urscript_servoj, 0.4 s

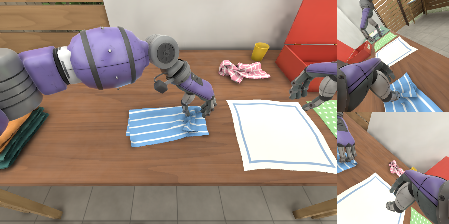R joints 148 87 -113 117 -103 57 -155, 490 -352 134, 0 0 -100, 99 17 0, 27, tips 15 26 125, 21 68 126, 4 68 125, -12 68 121. L joints 115 19 -90 85 100 -54 -31, 512 -87 56, 0 0 -100, 0 100 0, 36, tips 15 -22 124, 21 -73 125, 4 -72 125, -13 -73 122. Torso joints 331. Base. Head 0 49. Camera 190 0 429, 66 0 -75, 0 -100 0
servoj([2.5829, 1.5179, -1.9779, 2.0464, -1.7905, 0.9926, -2.7140]) # right
rq_move(183) # right
set_thumb([0.015, 0.026, 0.125]) # right
set_index([0.021, 0.068, 0.126]) # right
set_middle([0.004, 0.068, 0.125]) # right
set_ring([-0.012, 0.068, 0.121]) # right
servoj([2.0000, 0.3361, -1.5677, 1.4798, 1.7533, -0.9363, -0.5385]) # left
rq_move(159) # left
set_thumb([0.015, -0.022, 0.124]) # left
set_index([0.021, -0.073, 0.125]) # left
set_middle([0.004, -0.072, 0.125]) # left
set_ring([-0.013, -0.073, 0.122]) # left
set_torso([0.331])
set_base([0.000, 0.000, 0.0000])
set_head([-0.0009, 0.8508])

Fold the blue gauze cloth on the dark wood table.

servoj([2.5809, 1.5142, -1.9782, 2.0522, -1.7967, 0.9921, -2.7026]) # right
set_thumb([0.015, 0.025, 0.124]) # right
set_index([0.021, 0.068, 0.125]) # right
set_middle([0.004, 0.067, 0.125]) # right
set_ring([-0.012, 0.067, 0.121]) # right
servoj([2.0065, 0.3480, -1.5685, 1.4995, 1.7456, -0.9329, -0.5131]) # left
rq_move(163) # left
set_thumb([0.015, -0.024, 0.124]) # left
set_index([0.021, -0.071, 0.125]) # left
set_middle([0.004, -0.071, 0.125]) # left
set_ring([-0.013, -0.070, 0.122]) # left
